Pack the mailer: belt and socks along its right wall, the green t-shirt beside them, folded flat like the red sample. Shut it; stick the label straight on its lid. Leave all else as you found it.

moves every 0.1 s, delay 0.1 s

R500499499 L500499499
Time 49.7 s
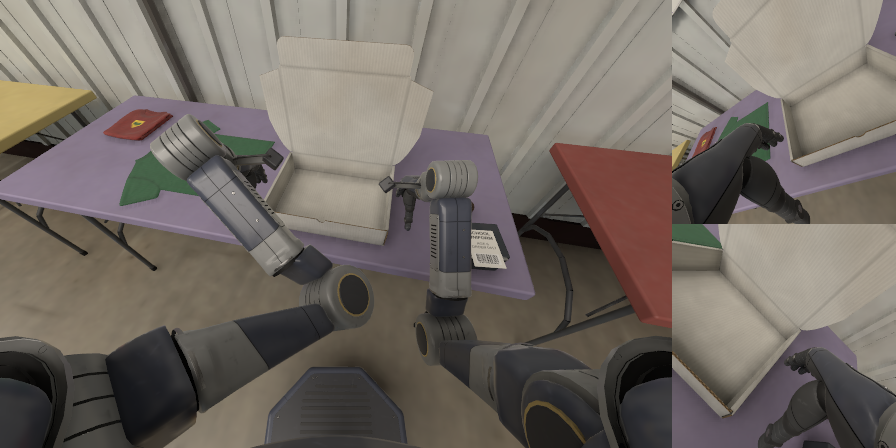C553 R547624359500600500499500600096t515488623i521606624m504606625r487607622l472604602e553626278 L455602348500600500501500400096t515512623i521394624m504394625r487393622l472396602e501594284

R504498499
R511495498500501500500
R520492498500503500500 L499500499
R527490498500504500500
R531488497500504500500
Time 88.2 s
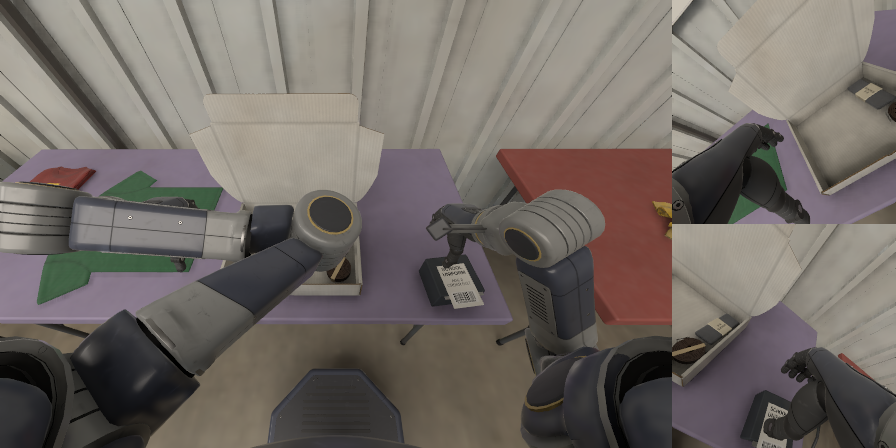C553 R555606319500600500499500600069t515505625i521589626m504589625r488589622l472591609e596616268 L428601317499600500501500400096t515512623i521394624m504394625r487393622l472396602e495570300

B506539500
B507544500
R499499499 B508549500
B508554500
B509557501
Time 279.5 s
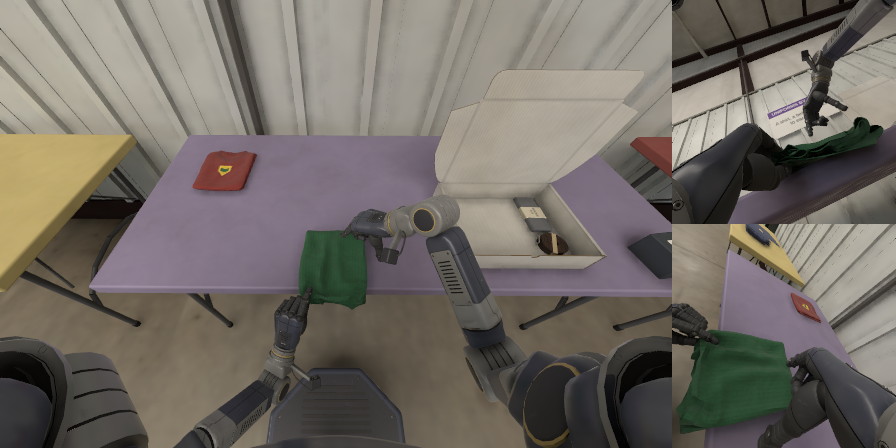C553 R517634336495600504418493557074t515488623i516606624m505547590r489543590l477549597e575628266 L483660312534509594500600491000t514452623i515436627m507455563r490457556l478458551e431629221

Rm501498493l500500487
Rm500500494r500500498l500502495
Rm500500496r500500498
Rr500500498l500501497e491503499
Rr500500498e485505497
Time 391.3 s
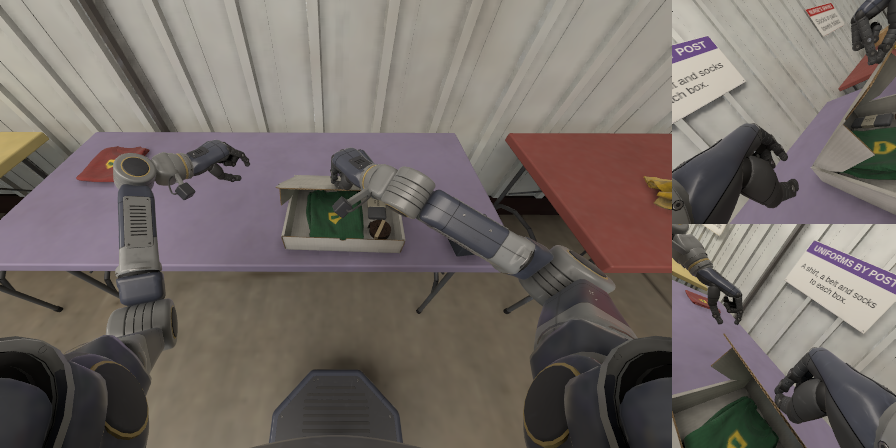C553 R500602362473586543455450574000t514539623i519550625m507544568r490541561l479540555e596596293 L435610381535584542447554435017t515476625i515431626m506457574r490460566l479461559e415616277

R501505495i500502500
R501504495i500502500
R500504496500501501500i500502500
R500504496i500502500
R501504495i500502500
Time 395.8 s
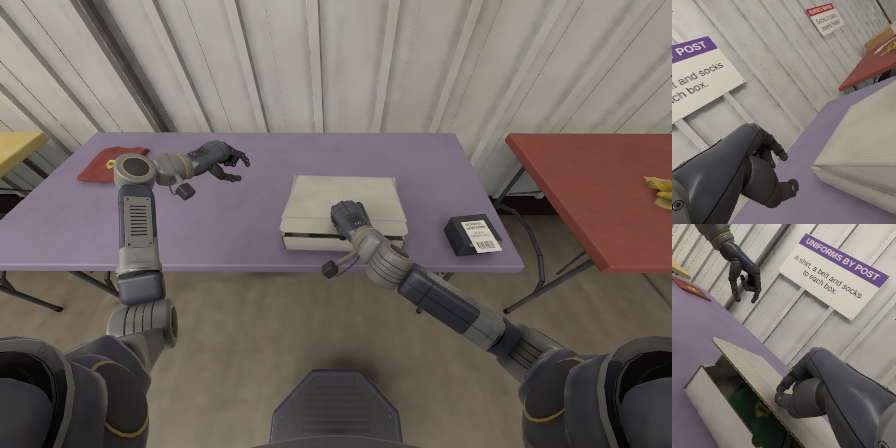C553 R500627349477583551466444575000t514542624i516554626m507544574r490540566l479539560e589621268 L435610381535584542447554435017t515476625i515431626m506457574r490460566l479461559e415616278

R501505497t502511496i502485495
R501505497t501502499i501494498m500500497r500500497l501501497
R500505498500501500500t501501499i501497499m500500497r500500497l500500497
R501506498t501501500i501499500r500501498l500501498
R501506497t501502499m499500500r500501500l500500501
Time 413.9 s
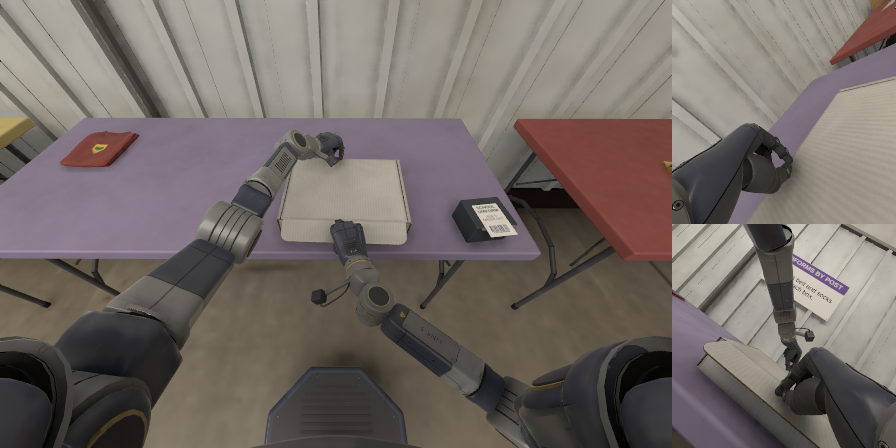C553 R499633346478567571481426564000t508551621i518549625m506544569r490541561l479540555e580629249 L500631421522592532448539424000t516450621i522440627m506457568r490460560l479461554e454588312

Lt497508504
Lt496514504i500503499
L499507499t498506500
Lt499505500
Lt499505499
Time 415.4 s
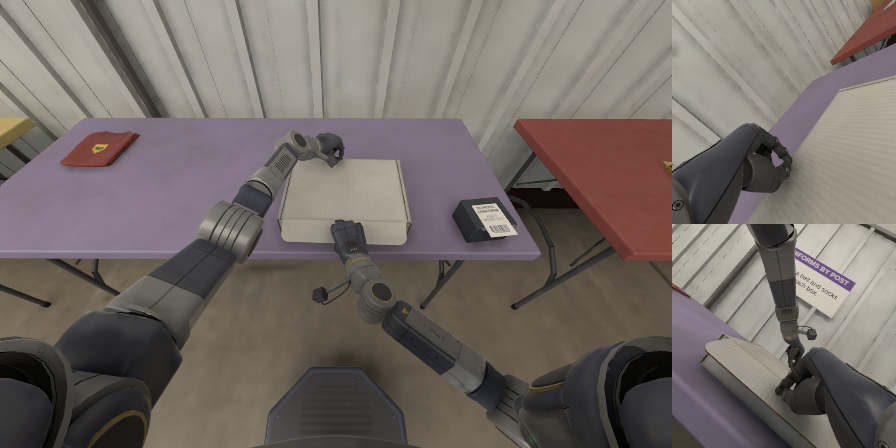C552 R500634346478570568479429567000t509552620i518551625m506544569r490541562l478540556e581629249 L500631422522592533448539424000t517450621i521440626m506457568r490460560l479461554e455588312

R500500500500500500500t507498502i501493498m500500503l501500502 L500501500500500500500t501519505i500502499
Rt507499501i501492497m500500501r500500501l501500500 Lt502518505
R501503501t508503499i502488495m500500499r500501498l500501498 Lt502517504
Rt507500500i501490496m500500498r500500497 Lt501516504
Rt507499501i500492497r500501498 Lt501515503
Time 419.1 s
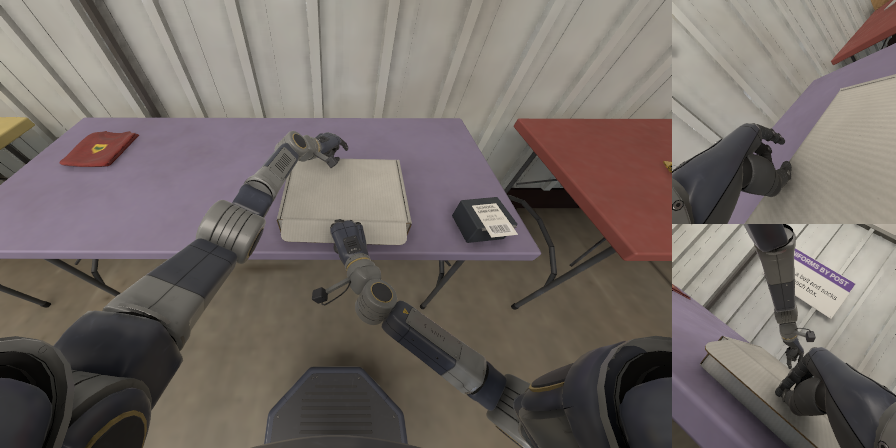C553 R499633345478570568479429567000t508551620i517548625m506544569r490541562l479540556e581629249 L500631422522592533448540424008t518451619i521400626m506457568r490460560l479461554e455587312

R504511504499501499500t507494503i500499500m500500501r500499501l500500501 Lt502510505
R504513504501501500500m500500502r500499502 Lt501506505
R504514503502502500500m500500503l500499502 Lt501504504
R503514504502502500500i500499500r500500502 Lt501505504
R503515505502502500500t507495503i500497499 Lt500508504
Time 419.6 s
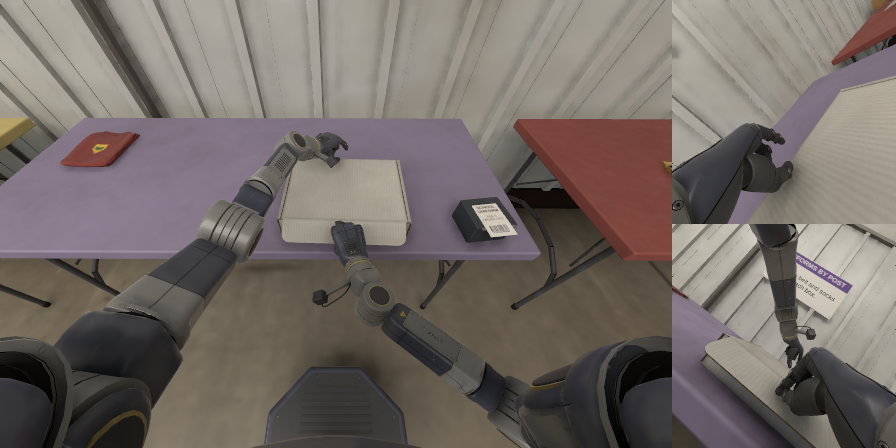C552 R500635346478568570480427565000t508552620i517550625m506544571r490540564l478539558e581629249 L500631422522592534448540424008t519451621i521400626m506457568r490460560l479461554e455587313

R503515506502501500500t507497502i500495498 Lt499510504
R503515507502501500500t508506499i502485494m500500499r500500498l501501498 Lt498511503
R503516507502502500500t509508498i503483493m500500497r500500497 Lt499508501
R504517508501502500500t509509497i503482492l501501497 Lt499508501
R500499501498499500500t508503500i502488496m500500497r500500497 L500501501500500500500t499508501
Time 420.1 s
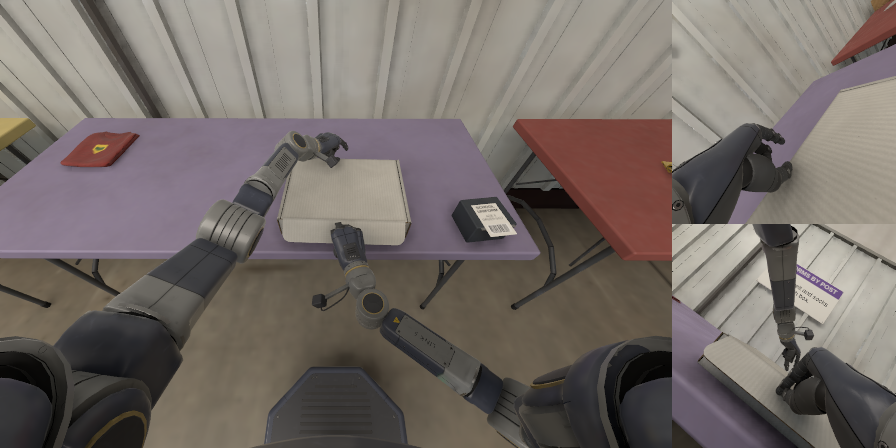C552 R499637347478562575482422559000t508552621i517551625m506545570r491541562l479540556e581629249 L500631422522592533448540424008t518451621i521400626m506457568r490460560l479461554e455587313

Rt508502500l500500498
Rt508509497i502484493m500500497r499501498 L499501501t499507501
Rt507498502i500496499 Lt499505502
Rt507492504i499503501m500498500r500501501l500500501 Lt498503502
Rm500498503r500500503l500499503 Lt498501502
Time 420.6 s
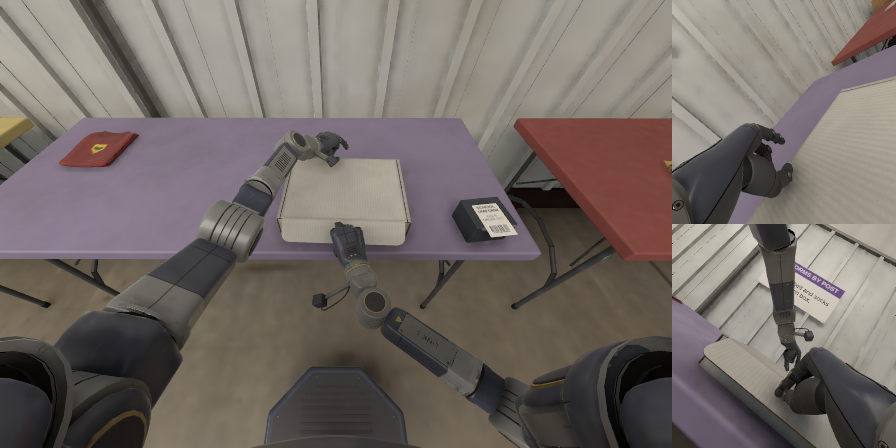C553 R499636346477563574481423561000t508551621i518547624m506546568r490541560l479540554e581629248 L500630422523591534448540425011t518454620i521400626m506457568r490460560l479461554e455587312

Rm500498504r500499504l500499504 L499500498t497501503
R500503500t508501500i501492497 L499499499t497500503
R500503499t508504499i502489496m500500501r500500501l501500500 L499497499
R500502498r500500499 L499495499t496502501
R500502497t507499501i500495498m501500500 L499493500t497504500
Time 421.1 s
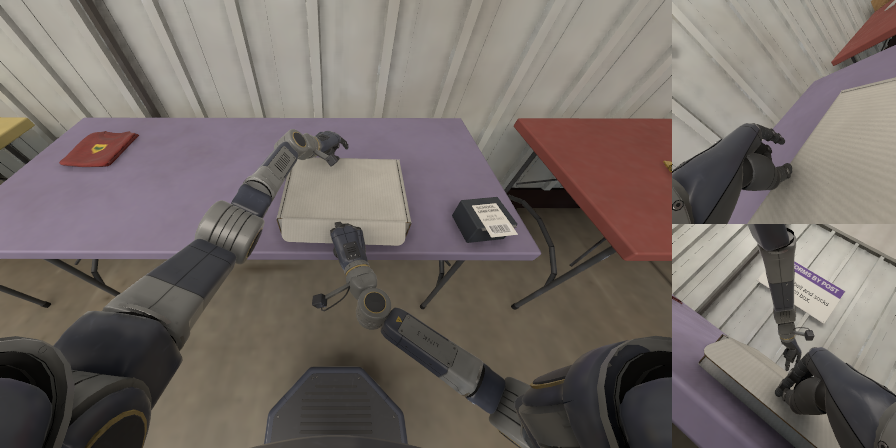C553 R499636345477564574481423561000t508552621i518548625m506544570r490540563l479539557e581629248 L500630422522592533448540424009t515453623i521400626m506457568r490460560l479461554e454588312

R500502496t506492504i498504501m500499502r500500501 L499492500500499500500t499503499
R500502496m500499503l500500501 L498494500499497500500t501501499
R500502497t507493503r500500502l500500502 L497495500498494501500
R500502497m500500503r500500502l500500502 L497495501498493501500
R500502497 L496497501498492501500t501500500
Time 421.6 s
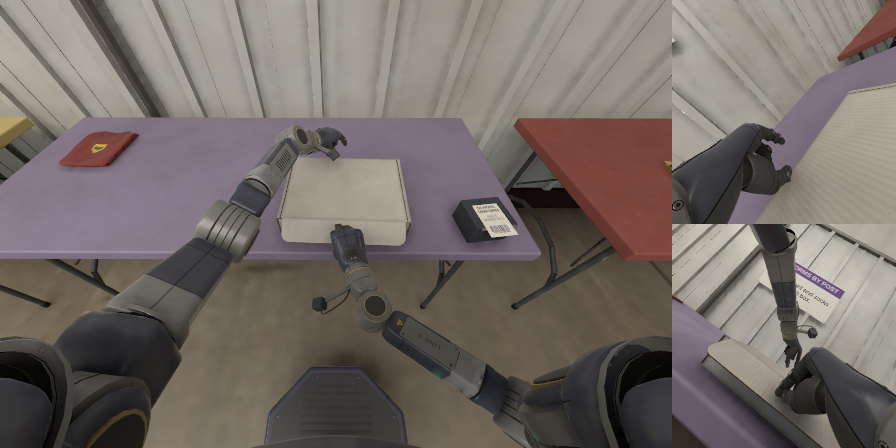C553 R499636344477564574482423561000t508550622i517548625m506543572r490540564l479539558e583628248 L499627423519592533453538420012t514455622i521400626m506457568r490460560l479461554e453587312

R500502496l500500501 L496498502498492501500
R500502496 L496498502498492501500
R500502497m500500501 L497497501499493501500
R500502497 L497498500499495501500
Rt507494503i500503501 L498499500499496501500
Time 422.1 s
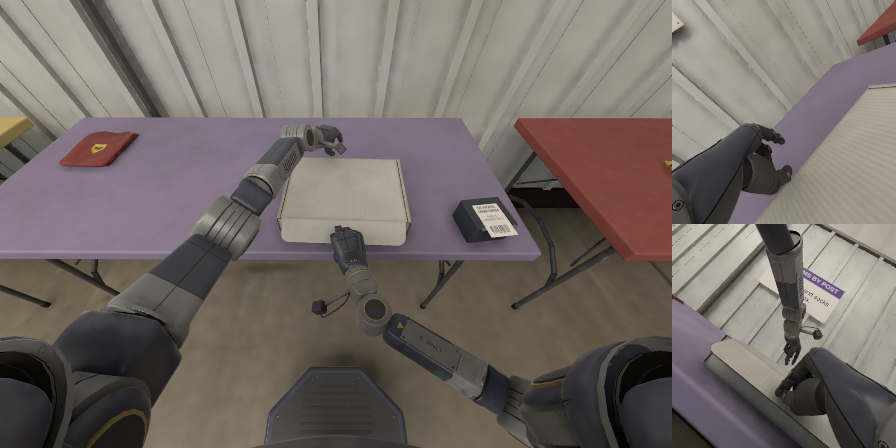C553 R499636342477564574481423561000t508549621i517548624m506543574r490540566l479539559e584628248 L497626424513594532464535413012t515455622i521400626m506457568r490460560l479461554e453586312

Rt506494502i500504501
R500502499t506493502i501504501
L499499498
hold
Rt505495502i501504501
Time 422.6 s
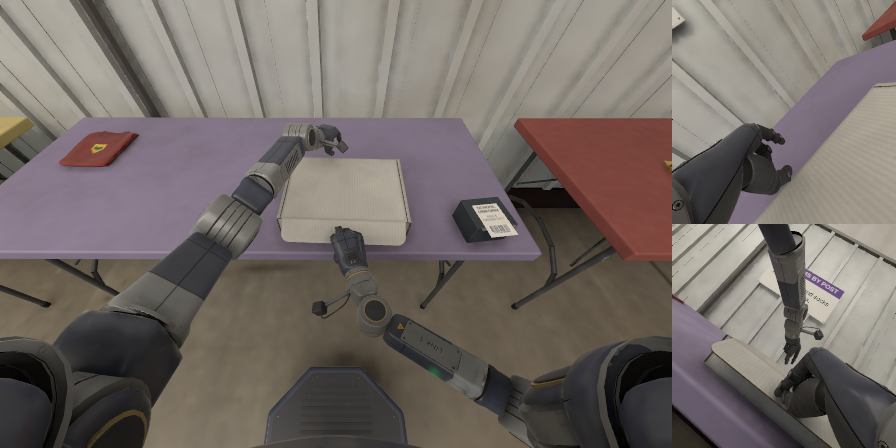C553 R499637342477564574482423561000t508549621i519546624m506543574r490540566l479539559e584628248 L497626424512594532466534412012t515455622i521400626m506457568r490460560l479461554e454585313

Ri501504501m500500499 Lt506509503i500501500m499504502
Rt504496502r500500499l500500499 Lt514523502i501509501m499500507
Rt505499501i500501500 Lt513528503i501518503m500498509
Rt506509497i501490496m500500498r500500498l500500498 Lt512544500i501518502m500498510
Rt507517493i503482491m500500497r500500497l501500497 Lt512539496i500518500m500497510
Ri501485492m500500497 Lt513535492m499496510
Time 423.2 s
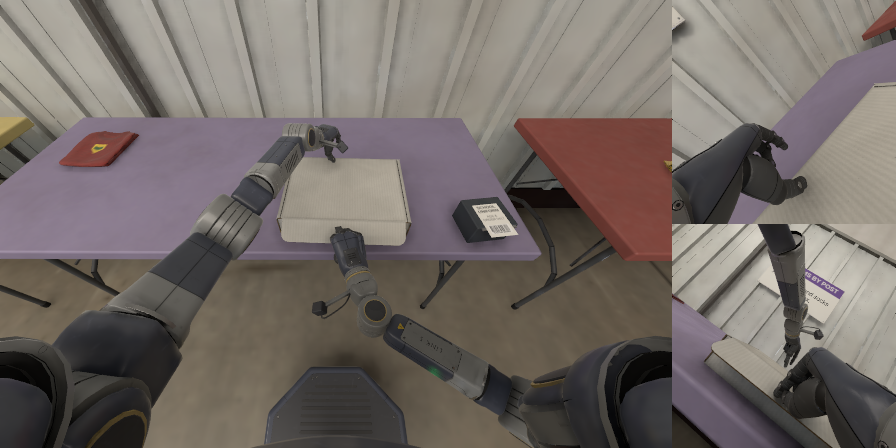C553 R499637342477564574482423561000t509549620i521544623m506543573r490540565l478539558e584628248 L497626424512594532466534412034t529485626i522416628m506457577r490460560l479461554e454585313

Rt505507498i498495498m500500497r500500497l501501498 Lt510535485i499509499m499495510
Rt506501501i500499500r500501498l500501499 Lt501528486i499508498m500495509
R500501500t506498502i499503501r500501499 Lt502519487m500497507
Rt504491505i495511504m500499500r500500501l500500501 L500499499t506507493m500498506
Rt505492504m500500502r500499503l500499503 Lt508499499m500499506
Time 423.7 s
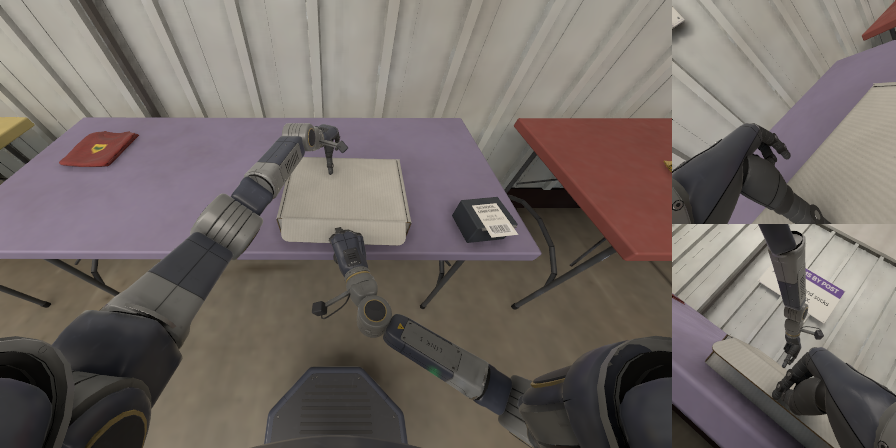C553 R499637342477564573481423561000t510551621i520542623m506544570r490541561l479540555e584628248 L497626424512594531466534412077t540533611i521432626m505451592r490460560l479461554e454585313

Rt511532480i506469477m500500499r499500500l501500500 Lt508494503m500500505
Rt507493503i499506502l500500499 Lt512492502m500500505
Rm500499501r500501500l501500500 Lt516493498m500500505
Rm500499503r500500503l500499502 Lt517495495m500499505
Rl500499503 Lt516498492m500499505
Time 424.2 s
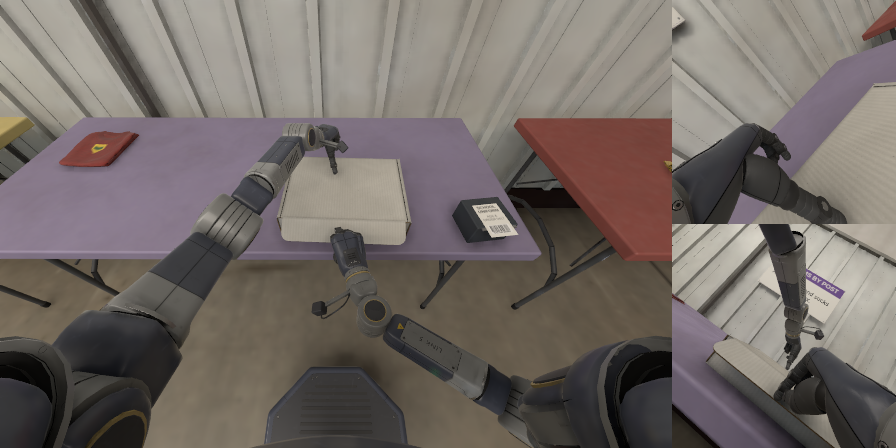C553 R499637342477564573481423561000t508550621i518542622m506544570r490541562l479540556e584628248 L497626424512594532466534412069t557525611i521433625m505450600r490460560l479461554e454585313

Rm500500503r500499503 Lt514498493m500498505
Rt506494503i499506502 Lt512498493m500498505
Rt512495503i498515504m500499504 Lt511498493m500498505
Rt536507497i497543506m499502521r500498508l501500503 Lt513498490m500498505
Rt551521484i499575495m498536550r498512538l499501519 Lt511498491m499498505
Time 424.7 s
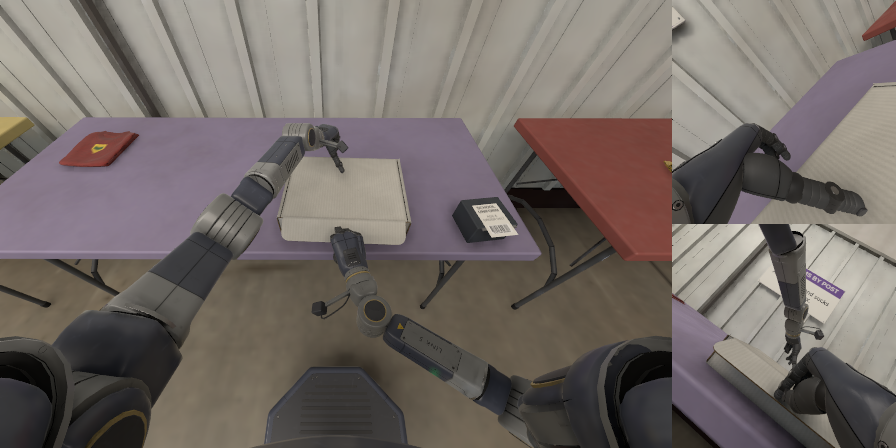C553 R499637342477564573481423561000t508551621i518543623m506544573r490540566l478539559e584628248 L497626424512594532466534412066t579521600i521433625m505448609r490460560l479461554e454585313

Rt555535469i507592477m498590541r494557554l490529543 Lt510497491m499498505
Rt543543459i506580470m499608511r493600527l481571533 Lt510497491m500498505
Rt505535465i508534475m500578480r495589499l483577510 Lt509497492m500497504
Rt500517480l486553488 Lt508497492m500497504
Rt498504494i500497504m500504496l496519488 Lt510496487m500497504
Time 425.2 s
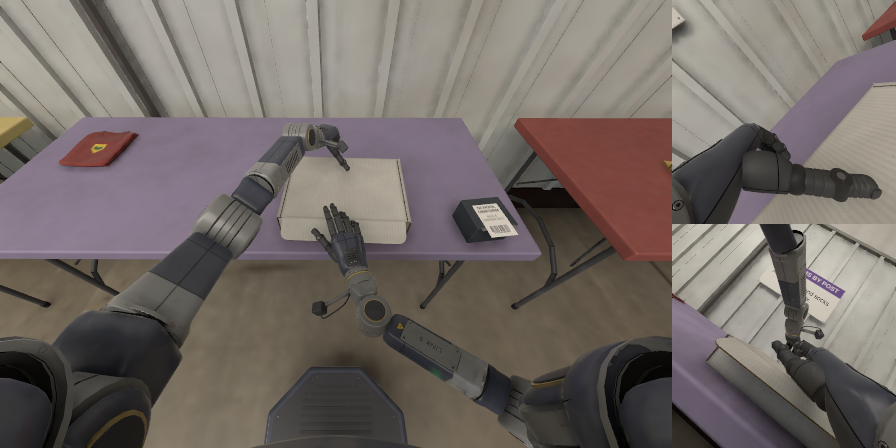C553 R499637342477564573481423561032t563596582i525640600m504646609r483627613l462599602e584628248 L497626424512594532466534412062t597516587i521433625m505444617r490460560l479461554e454585312

Rt499490507i493473522m499469519r500488508l499501499 Lt510496486m500497504
Rt490477513i490441530m499423518r503441515l503475512 Lt508496489m500497504
Rt479464511i492422521m502399481r506408487l513435503 Lt507496490m500497504
Rt467456499i498432506m503424452r506420454l517428476 Lt507495489m500497504
Rt472465495i501460497m503466454r505459448l513449460 Lt507494487
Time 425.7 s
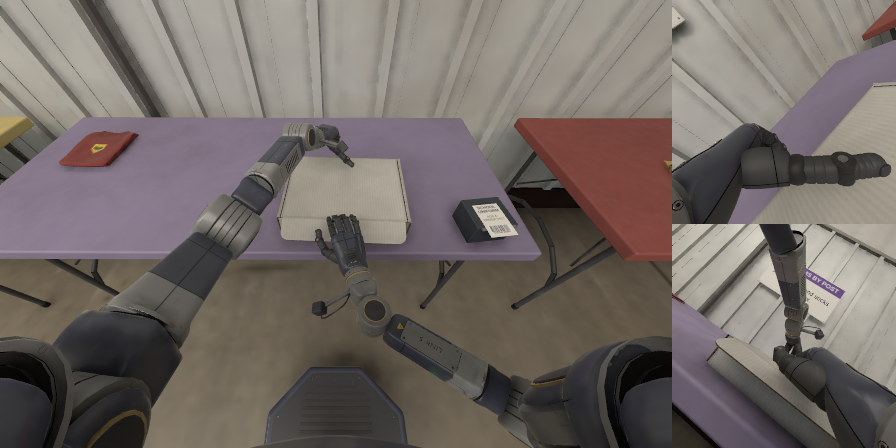C553 R499637342477564573481423561000t551581588i516589628m503577621r485581618l464589603e584628248 L497626424512594532466534412059t610509570i521433625m504439623r490460560l479461554e454585312

Rt481477493i501482496l508483466 Lt507494484
Rt491492496i501488497m500499494l503498485 Lt505496486
Rt496496497m500500498r500500498l501500494
Ri501492498
hold
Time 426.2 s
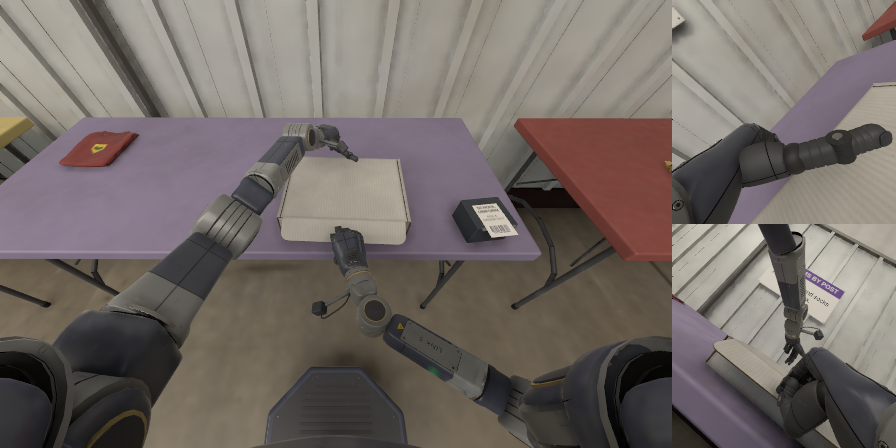C553 R499636342477564574481423561000t522546581i516552626m506543574r490540566l477539561e584628248 L497626424512594532466534412050t619500550i521433625m504437626r490460560l479461554e454585313

Ri501492497 Lt501499496
Lt504484491
Lt502476495
Ri501496498 Lt500474500
Ri501496498 Lt495474508
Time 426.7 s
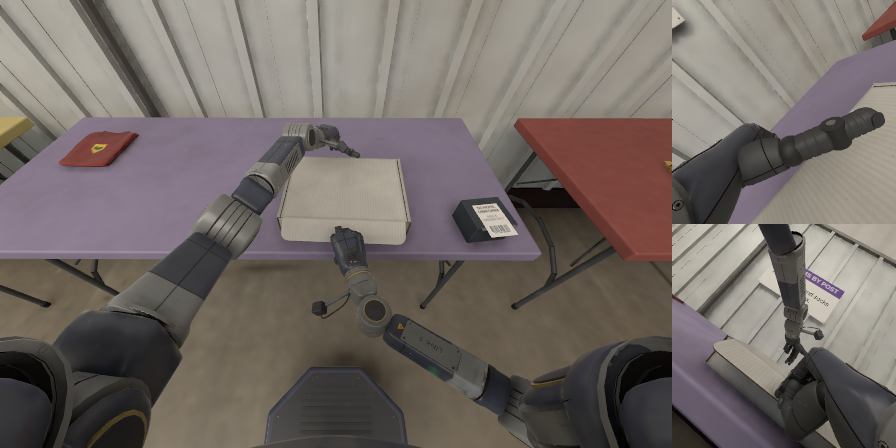C553 R499636342477564574482423561000t521543580i518545623m506543574r490540566l478539560e584628248 L497626424512594532466534412037t623487542i521433625m504437626r490460560l479460554e454585313

Rt500501500 Lt492477509
Lt492482508
hold
Ri500498499
hold
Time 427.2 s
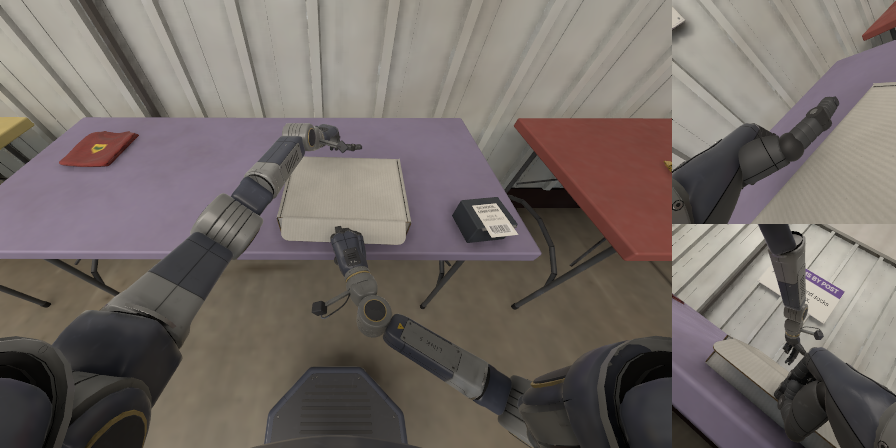C553 R499637342477564574482423561000t521543581i518544623m506543574r490540566l478539560e584628248 L497626424512594532466534412005t614455553i521433625m504437626r490460560l479460554e454585313

Ri500499500
hold
Ri499501500
Ri499501500
Ri499502500 L500499500
L500499501
Ri499503501 L500499501
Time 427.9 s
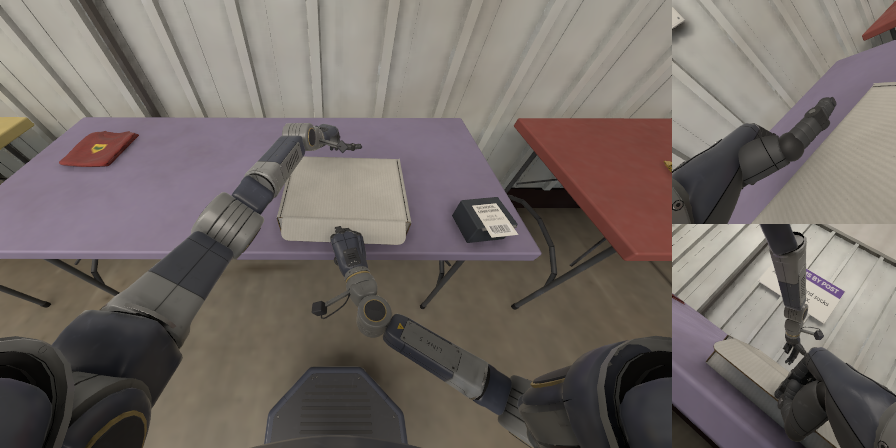C553 R499637342477564573481423561000t521544580i518545623m506543574r490540566l478539560e584628248 L497626425512594531466534412004t613453553i521433625m504437626r490460560l479460554e454585313

L499500501
Ri499503501 L500500500
Ri499504501 L500499499
hold
Ri499504501
Ri499505501
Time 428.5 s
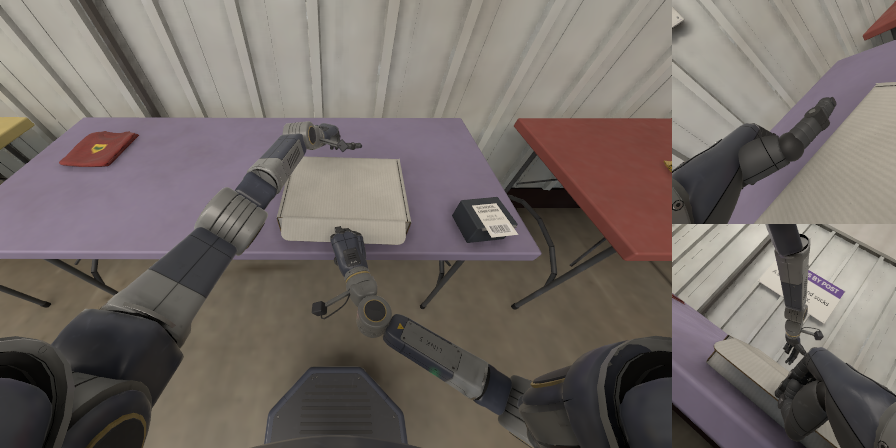C553 R499637342477564573481423561000t521544580i517546624m506543574r490540566l478539560e584628248 L497626426512594532466534412004t613453553i521433625m504437626r490460560l479460554e456582313

hold
R500500500i498505501e497505499 L500503498e500502500
R500499500i498506501e497510499 L500508498e500507500
Re497514499 L499512499e501512500
Ri498506502e496517499 L499513499e501514500
Ri498507502e496518500 L500514498e501516500
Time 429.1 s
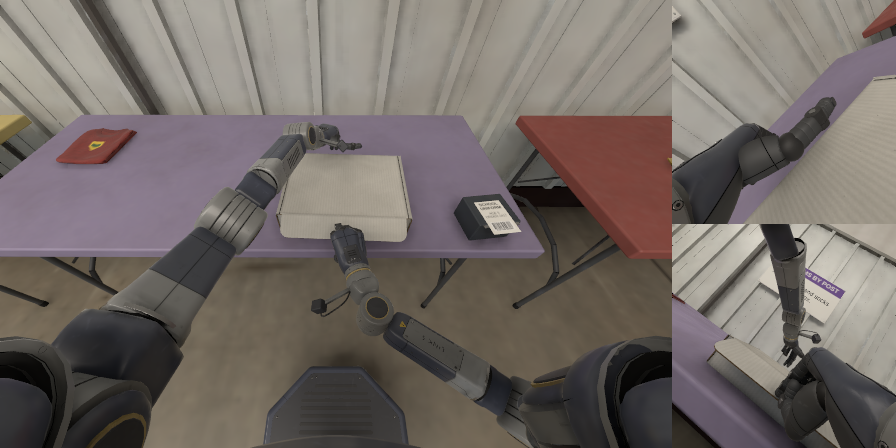C553 R499633342477564573481423561000t521544580i517547624m506543574r490540566l478539560e584627248 L497626426512594532466534412004t613453553i521433625m504437626r490460560l479460554e456581313

Ri498506501e496518500 L500514498e501516500
R499500499i499503500e496516500 L499514498e501513500
Ri499501500e496512500 L499510498e501509500
Ri499502500 L499504498e501505500
Le501501500
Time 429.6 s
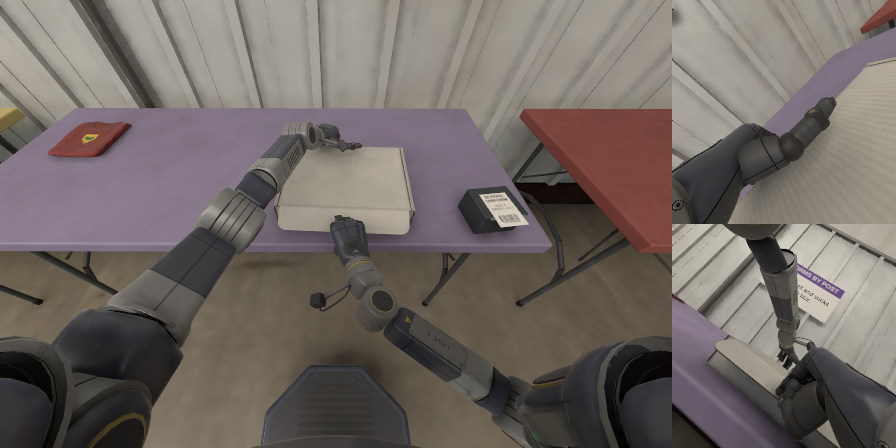C553 R499625342477564573481423561000t521544580i517550625m506543574r490540566l478539560e582628248 L497626426512594532466534412004t613453553i521433625m504437626r490460560l479460554e456582313

L500499498
hold
Ri499502500
Ri499502500
Ri499502500
L499499497
L499499496
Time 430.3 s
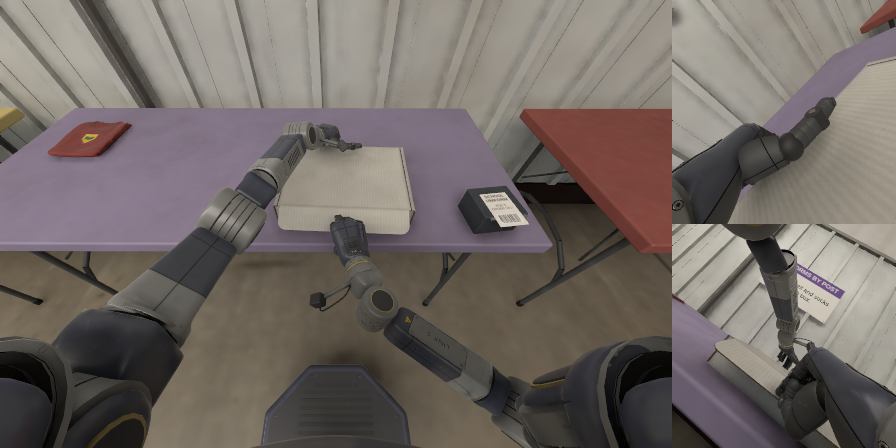C553 R499625342477564573481423561000t521544580i517549625m506543574r490540566l478539560e582629248 L497626426512594532466534412004t613453553i521433625m504437626r490460560l479460554e456582313

Ri499503500 L499500496
Ri499503500 L500500496
Ri499503500 L500499495
L499499495
Ri499503500 Li501501500
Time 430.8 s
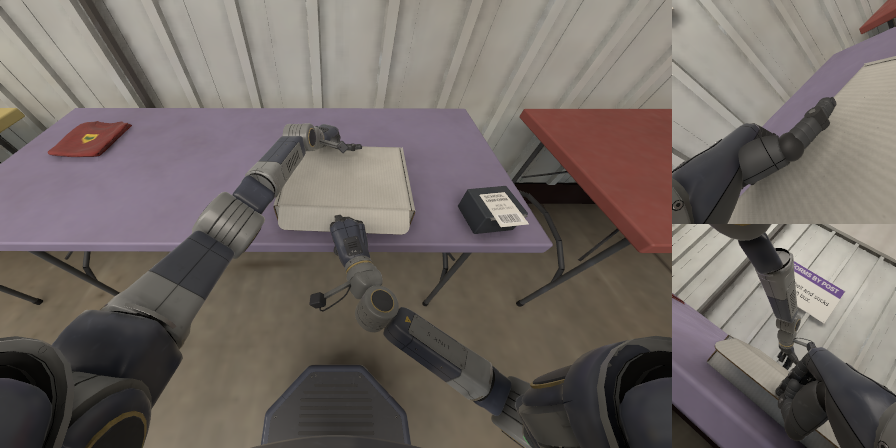C553 R499625342477564573481423561000t521544580i517549625m506543574r490540566l478539560e582629248 L497626425512594532466534412004t613453553i521432626m504437626r490460560l479460554e454585313

L500499497i501503500m499500499
Ri499504500 Li501505499m499501498
Li501506498
Li500508498m500502498
Li499508497m500501499
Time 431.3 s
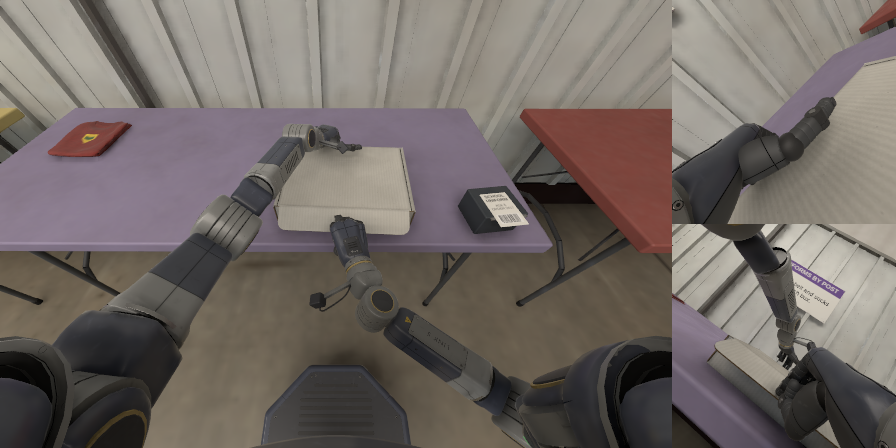C553 R499625342477564573481423561000t521544580i517549625m506543574r490540566l478539560e582629248 L497626424512594532466534412004t613453553i522432626m503436624r490460560l479460554e453586312

Ri499505501 Lm500500501
Li498507498
Ri498507501 Li498505499
Li498504500
R501501502499502499500i498507501 Li500502501m501500500
R500502505497503498500i498507501 Li502501501
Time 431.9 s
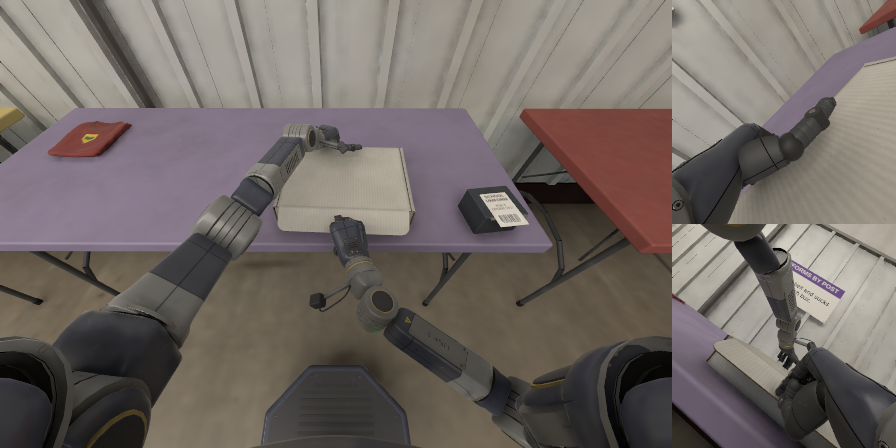C553 R499625342477564573481423561000t521544580i517549625m506543574r490540566l478539560e582629248 L497626424512594532466534412003t613453553i519434625m503437625r490460560l479460554e453586312

R500502505499503499500i498508501 Li504500501
R501503503503501500500 Li504500500
R502504503506500501500 Li504500499
R501505504507500502500 Li502498499
R501506505507501502500 Li499499499m499500500
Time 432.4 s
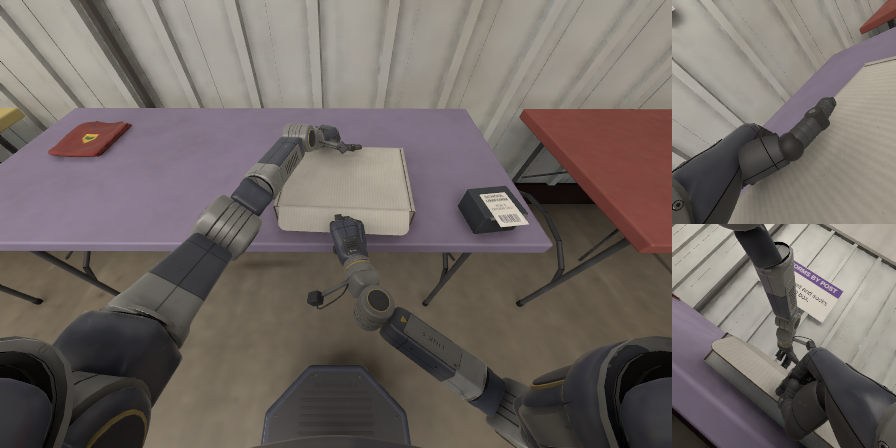C553 R499626343479562575483422560000t521544580i517550625m506543574r490540566l478539560e580629248 L497626424512594532466534412005t613453553i524431626m504436625r490460560l479460554e453586313

R502506505508501502500 Li495502498m499501500
R502506505509501502500i498508501 Li495507497m499503500
R502506505509500502500e498501500 Li496512497m500506499
R502505506508500502500 Li497514497m501508498
R501504507507500501500 Li499512499m502509497
